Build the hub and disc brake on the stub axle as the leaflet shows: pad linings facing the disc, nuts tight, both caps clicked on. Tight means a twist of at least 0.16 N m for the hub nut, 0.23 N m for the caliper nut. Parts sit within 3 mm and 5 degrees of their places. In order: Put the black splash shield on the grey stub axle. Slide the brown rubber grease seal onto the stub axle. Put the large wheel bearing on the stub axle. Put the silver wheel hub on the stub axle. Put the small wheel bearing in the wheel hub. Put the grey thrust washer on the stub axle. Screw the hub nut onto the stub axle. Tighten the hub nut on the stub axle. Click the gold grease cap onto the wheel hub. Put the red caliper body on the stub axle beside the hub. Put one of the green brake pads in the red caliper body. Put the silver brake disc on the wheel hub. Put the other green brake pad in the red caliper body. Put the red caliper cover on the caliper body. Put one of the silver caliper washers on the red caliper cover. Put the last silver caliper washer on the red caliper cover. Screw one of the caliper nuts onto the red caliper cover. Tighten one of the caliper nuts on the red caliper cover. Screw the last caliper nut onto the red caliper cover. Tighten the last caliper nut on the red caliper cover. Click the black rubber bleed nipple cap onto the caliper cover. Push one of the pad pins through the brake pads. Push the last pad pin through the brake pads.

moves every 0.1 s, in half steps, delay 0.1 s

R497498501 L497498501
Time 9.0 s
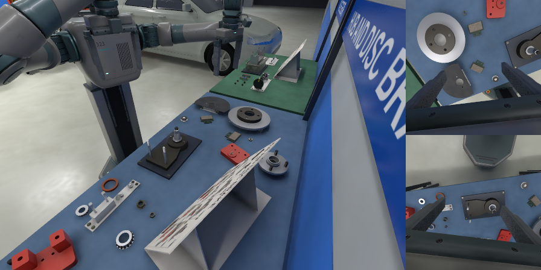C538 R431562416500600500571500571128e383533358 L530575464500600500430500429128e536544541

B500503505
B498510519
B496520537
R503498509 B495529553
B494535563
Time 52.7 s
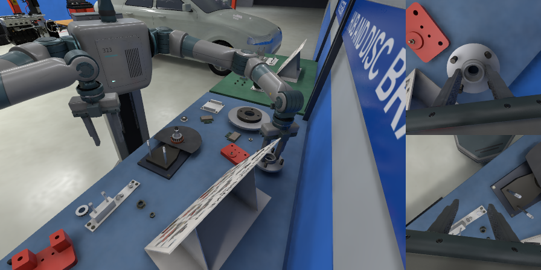C538 R421610378500600500596500528066e349554334 L570637390500600500598500518055e551564475

L374430540499550502500
L377440537499552502500
L382446534502552501500
L387448534500552500500
L389450532500552500500
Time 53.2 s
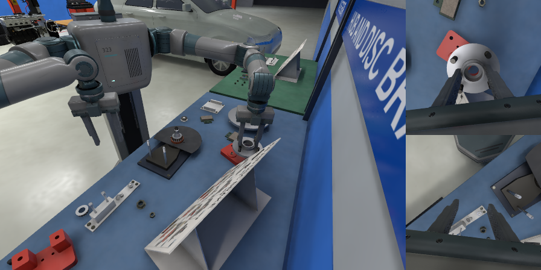C538 R421610378500600500596500528066e349554334 L546627397500600500599500484055e554560483

L391450533499552502500
L394450532499552502500
L394450532499552502500
L394452532500552500500e499480491
L394452532500552500500e494478479
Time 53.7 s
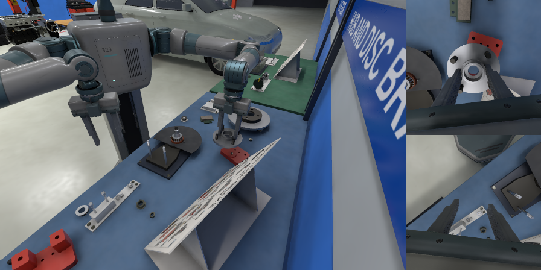C538 R421610378500600500596500528066e349554334 L526620404500600500587500451055e554557484

L391452533500552500500e495476477
L391450533500552500500e492478472
L387450534500552500500e490480465
L384450535500552500500e487478460
L378452535499552502500e480474450
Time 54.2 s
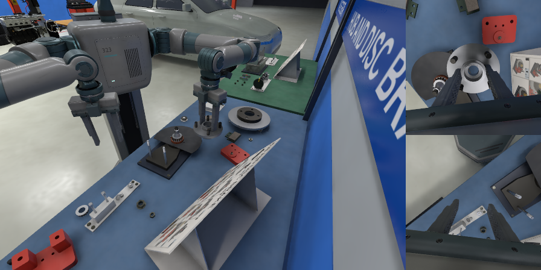C538 R421610378500600500596500528066e349554334 L505613410501600500565500424055e553553479

L370456539499552502500e475476440
L368466540500550500500e471474432
L370480539500544500500e466482427
L398508531500534500500e471500439
L430534522502524501500
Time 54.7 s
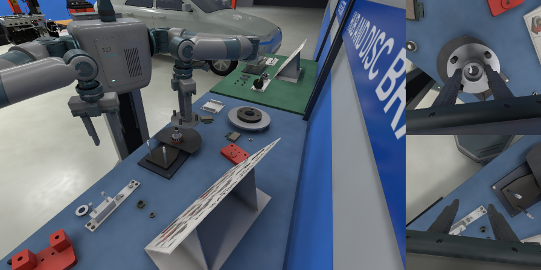C538 R420610378500600500596500528066e349554334 L481608418501600500537499407055e547550467

L465544512
L485540508
L494524505
hold
hold
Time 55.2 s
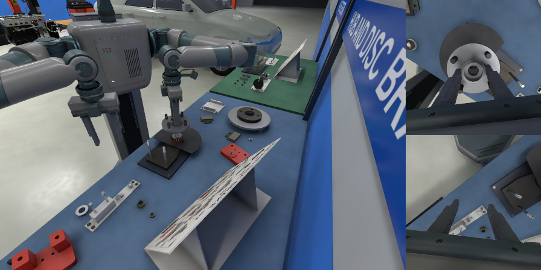C538 R421610378500600500596500528066e349554334 L474617420500600501529500404055e546556464

hold
hold
hold
L499490504500502500500
L501492504
L501496504
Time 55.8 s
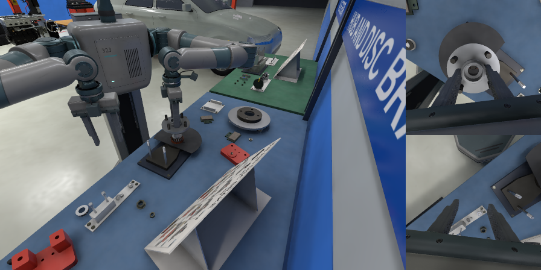C538 R420610378500600500596500528066e349554334 L474617420500600501529501404055e546556464

L501500504
L499502502
L499504502
L499504502
L499504502
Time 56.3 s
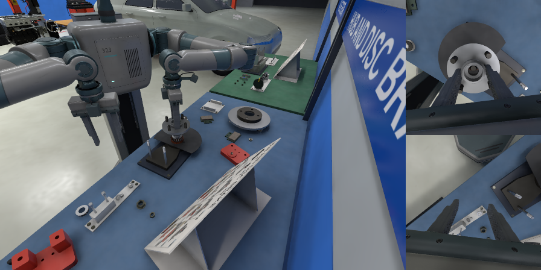C538 R420610378500600500596500528066e349554334 L474620420500600501529501404055e546558464

L499504502
L497504503
L497504503
L497504503
L499504502
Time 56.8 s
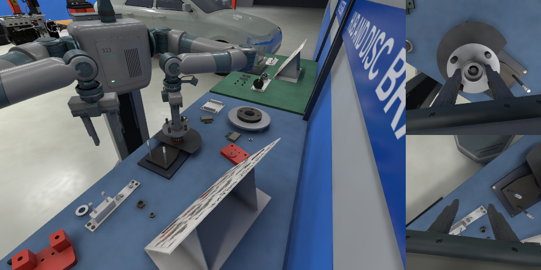C538 R420610378500600500596500528066e349554334 L474623420500600501529501404055e546560464

L499504502
L499504502
L499504504
L499506504
L499506502
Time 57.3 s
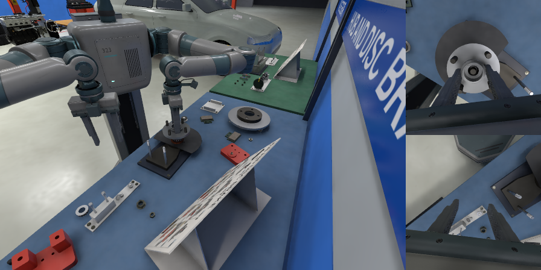C538 R420610378500600500596500528066e349554334 L474626420500600501529501404055e546562464

L499506502
L499504502
L499504504
L499504504
L499502502
